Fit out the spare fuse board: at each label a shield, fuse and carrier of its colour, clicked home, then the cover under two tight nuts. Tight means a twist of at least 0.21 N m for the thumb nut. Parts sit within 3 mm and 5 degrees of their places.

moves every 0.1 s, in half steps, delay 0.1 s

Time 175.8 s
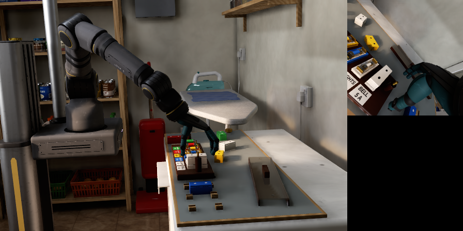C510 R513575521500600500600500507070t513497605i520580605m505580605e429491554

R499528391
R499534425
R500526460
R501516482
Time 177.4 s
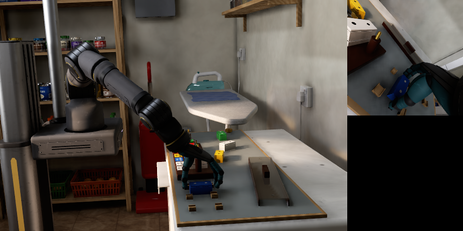C510 R513590500500600500600500505069t513499605i520580605m505580605e435511544

hold
Rt500505500i500494500m500494500
Rt500511500i500489500m500489500
Rt500512500i500488500m500488500
Rt500503500i500499500m500499500
Rt500512499i500496500m500496499
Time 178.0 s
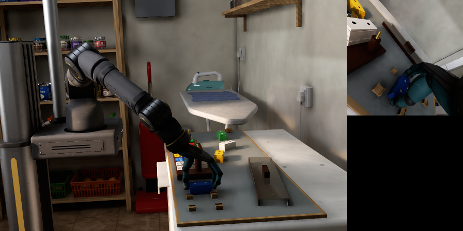C510 R512590500500600500600500505053t513506605i520571605m505571605e435511544

Rt501524497i499490499m500491498
Rt502530495i499485499m500486497
Rm500486497
R500498500t502530494i499482498m499483497
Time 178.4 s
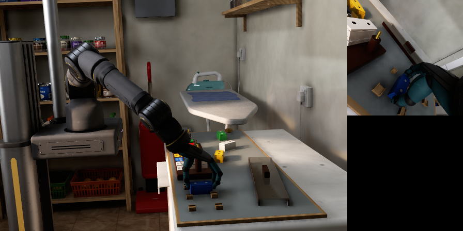C510 R512590500500600500600500505051t513508604i520571605m505572605e435511544

R500494500t502530493m499483496
R500484502
R502470502t502531493
R501446508
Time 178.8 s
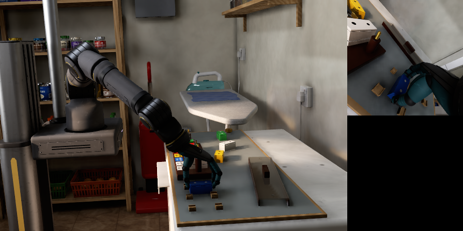C510 R512589500500600500600500505050t513508605i520570605m505571605e435510544

R502416516
R500396538
R499392571
R498410607
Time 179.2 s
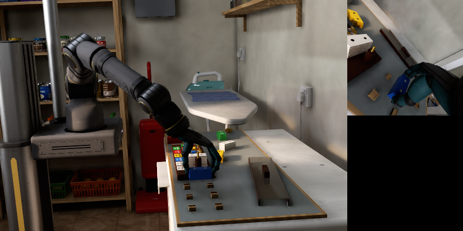C510 R512578502500600500600500505050t513508605i520570605m505571605e433503547

R496438633t502530494i499484498m500485497
R497466649
R496486657
R496500657502498500500
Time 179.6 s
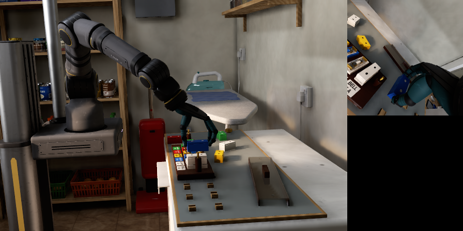C510 R512566520500600499600500505050t513508605i520570605m505571605e428487558

R496508659
R495522649t502529494
R496542633
R496554603
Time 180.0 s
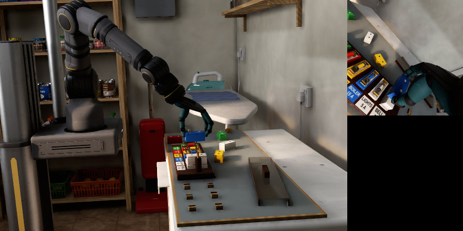C510 R511567545500600500600500506050t513508605i520570605m506571605e426478569

R498558566
R499548534
R500530514
hold
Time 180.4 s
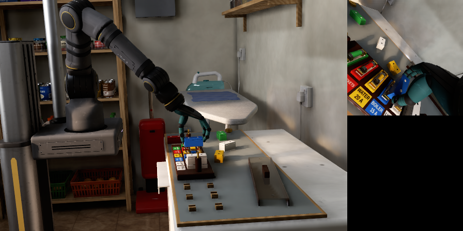C510 R511575559500600500600500506050t513508605i520570605m506571605e427478570

hold
hold
R502500500
Rt503528494i498485498
R502502500
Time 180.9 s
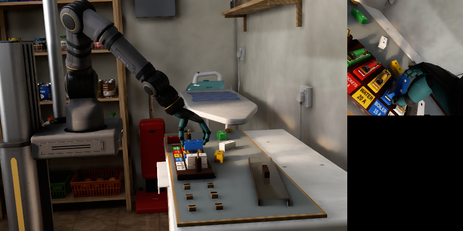C510 R511577559500600500600500506050t513508605i520570605m506571605e428478569

R502506498
R502510498m499486497
R502512500
R500512500t501528495
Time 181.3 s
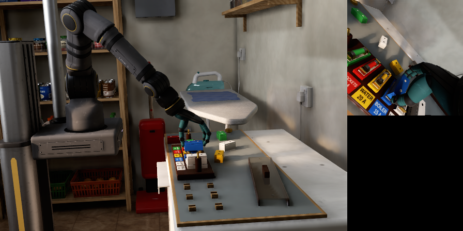C510 R511578559500600500600500506050t514508604i519570605m505570605e428479568

R500512500t501527495
R500512500
R502512500
R502512500
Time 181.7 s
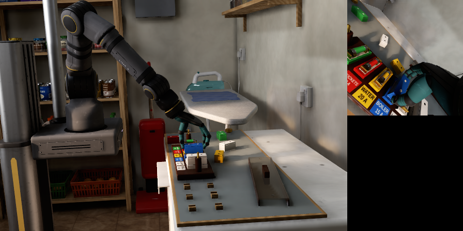C510 R511580559500600500600500506050t514508604i519570605m505570605e429480567

R502512500
R500512500
hold
hold
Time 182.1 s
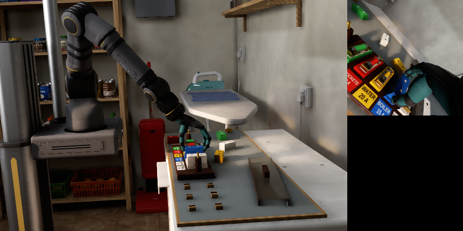C510 R511582559500600500600500506050t514508604i519570605m505570605e430481565

hold
Rt500527495i500486498m501487497
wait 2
Rt500514499i499493500m500493499
R502500502t499500500i499500500m499500500
R502498502t500499500i499501500m499501500
R502494500500498500500t500499500i500502500m500502500
R500478500t500499500i500502500m500502500
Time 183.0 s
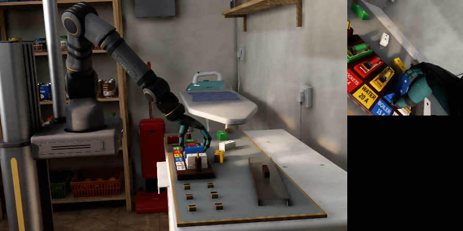C510 R511582559500600500600500506054t513505604i519572605m505572605e430481565

R505458505500494500500t501498500i500503500m500503500
R523440532500484500500t500492499i500508500m500508500
R549434564500470500500t500493500
R576448599500460500500t499495500i501504500m500505500
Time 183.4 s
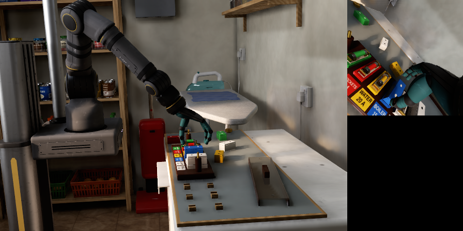C510 R513576562500600500599500511063t514501604i519577605m505577605e428479568

R593466620500452502500t499499500
R603486633500450502500
R604500637500450500500t500501500
R601520633500450500500
